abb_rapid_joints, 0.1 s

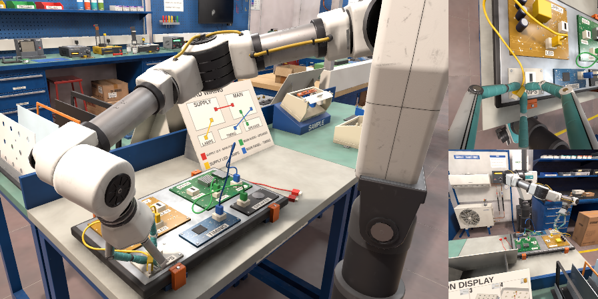R joints 77 -17 -106 67 -107 104 42, 401 127 919, 14 -51 -85, -73 -63 26, 10, tips 0 -13 199, 9 5 199, -10 6 199. Torso joints 481. Base. Camera 35 580 1377, 39 -84 -37, -90 -43 2
MoveAbsJ [77.3,-16.5,-106.4,67.1,-107.0,104.2,41.8], vmax, fine, tool0;
g_MoveTo 10.4;
Set_thumb [0.0,-12.8,199.3];
Set_index [8.9,5.5,199.0];
Set_middle [-9.7,6.3,199.1];
Set_torso [480.7];
Set_base [0.0,0.0,0.0];

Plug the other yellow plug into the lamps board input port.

MoveAbsJ [77.1,-16.5,-106.4,67.1,-106.8,104.2,42.2], vmax, fine, tool0;
g_MoveTo 0.2;
Set_thumb [0.0,-6.9,197.4];
Set_index [4.4,3.5,198.0];
Set_middle [-4.2,-2.2,196.1];
